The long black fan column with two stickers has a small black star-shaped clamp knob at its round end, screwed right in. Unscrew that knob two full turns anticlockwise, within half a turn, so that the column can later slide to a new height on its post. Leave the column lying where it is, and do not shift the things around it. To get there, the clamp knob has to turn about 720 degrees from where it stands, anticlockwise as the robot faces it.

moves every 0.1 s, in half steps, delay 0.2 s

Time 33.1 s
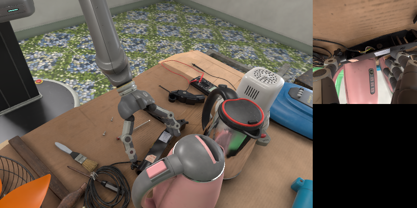C544 R508636351549573452580483557131t500416676i530579676m500571678r470571678e431514435

R500514502500502502500i500491502m500496500
Rt500506501
Rt500503500i500492502m500499500
hold
hold
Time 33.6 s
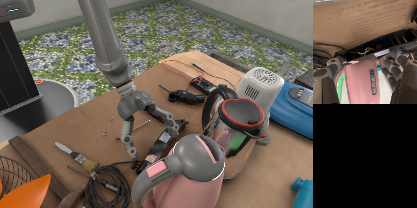C544 R508637351549573453581481555118t500425677i530578677m500566678r470566679e431514435

R502504502488500512500m500501500r500501500
R503498504479498519500t500499501i500496502m500504500r500505500
R500500502482498517500t500493500i500501502m500512500r500512500
R495508497487496510500t500489499i500505501m500516499r500516499
R495512493493494507500t500491499i500505501r500513499
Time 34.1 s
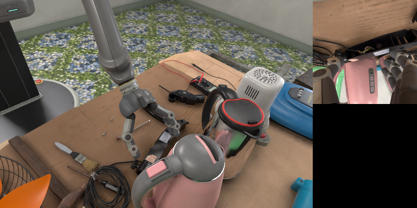C544 R508635351546572448581489557120t500425677i530578677m500569679r470569679e432516442

R497514494495494507500t500494499i500503500r500507499
R497514496497496505500i500501501
R495514497497496505500m500501500
R495514495499494504500
R495514495499494504500i500497501
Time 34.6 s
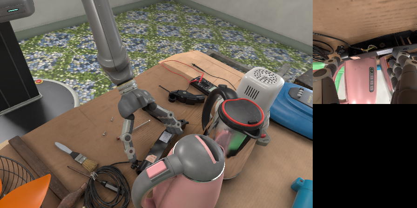C544 R507635349548571448579490560145t500415676i530586677m500583678r470583678e432515440

Ri500496501
Ri500493502
hold
Ri500492503
Rt500504500i500490502m500495500r500496500
